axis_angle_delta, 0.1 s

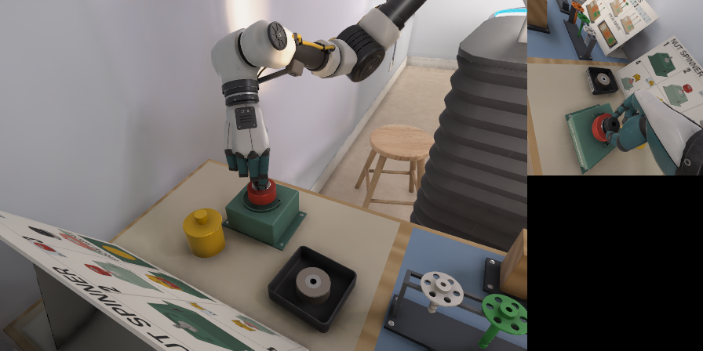R 528 -342 117, -1 -1 -100, 68 74 -1, 13, tips 13 26 124, 15 65 126, 6 43 71, -10 41 63, -21 40 57. Base. Camera 861 -10 486, -57 -55 -61, -65 76 -8

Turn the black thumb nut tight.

position: 0.0 0.1 0.0; rotation: 0.01 -0.02 -1.00 28.8; gripper: 0.0; thumb: 0.4 1.8 -0.5; index: 0.3 -1.8 -0.6; middle: 0.0 0.0 -0.2; ring: 0.0 0.0 -0.3; little: 0.0 0.0 -0.2
base: 0.0 0.0 0.0
